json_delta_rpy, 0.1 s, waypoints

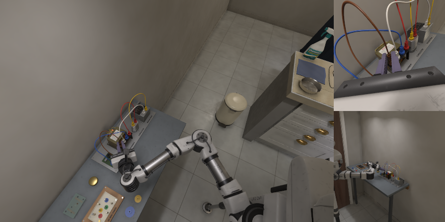R 861 -119 127, 65 -67 -35, -72 -69 -2, 12. Base. Camera 575 115 960, 15 -53 -84, -92 -38 7

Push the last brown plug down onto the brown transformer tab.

{"arm": {"position": {"x": 0.0, "y": 0.1, "z": -7.6}, "rotation": {"roll": -0.1, "pitch": 0.1, "yaw": 0.4}, "grip": 0.00}, "base": {"forward": 0.2, "left": 0.4, "turn_left": 0.0}}
